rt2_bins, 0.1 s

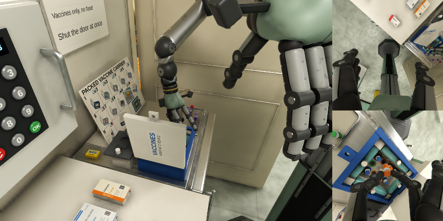R 354 -359 150, -8 32 -94, -22 92 33, 13, tips 0 -17 145, 23 97 134, 0 14 146, -23 96 135. L 406 61 526, 0 0 -100, 0 -100 0, 126, tips 0 76 145, 23 -74 147, 0 -74 147, -23 -74 147. Base. Camera 595 230 665, -26 -78 -57, -95 31 1

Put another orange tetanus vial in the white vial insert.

0 130 131 116 129 127 124 255 128 128 128 128 128 128 128 128 128 128 128 128 128 128 128 128 128 128 0 128 128 128 128 128 128 128 128 128 128 128 128 128 128 128
